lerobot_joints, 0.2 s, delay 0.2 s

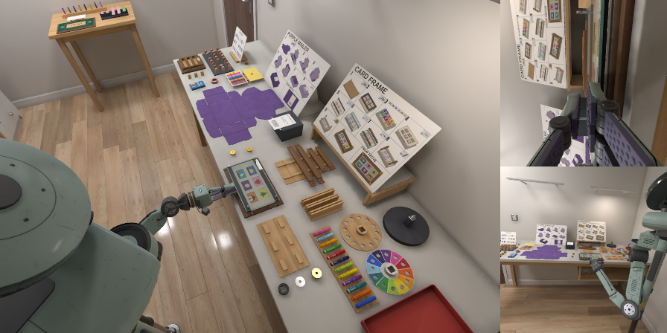R joints -117 48 114 139 -90 -28 -49, 647 -39 41, 73 -68 -5, -4 3 -100, 7. Torso joints 618. Base. Camera 140 -405 920, 56 30 -77, 43 -90 -4
{"j1.pos": -117.2, "j2.pos": 48.3, "j3.pos": 113.6, "j4.pos": 139.1, "j5.pos": -90.0, "j6.pos": -28.0, "j7.pos": -48.7, "grip.pos": 5, "t1.pos": 618.3, "forward.pos": 0.0, "left.pos": 0.0, "turn_left.pos": 0.0}

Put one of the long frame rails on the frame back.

{"j1.pos": -117.1, "j2.pos": 48.6, "j3.pos": 112.9, "j4.pos": 139.7, "j5.pos": -90.0, "j6.pos": -28.2, "j7.pos": -49.6, "grip.pos": 7, "t1.pos": 618.4, "forward.pos": 0.0, "left.pos": 0.0, "turn_left.pos": 0.0}
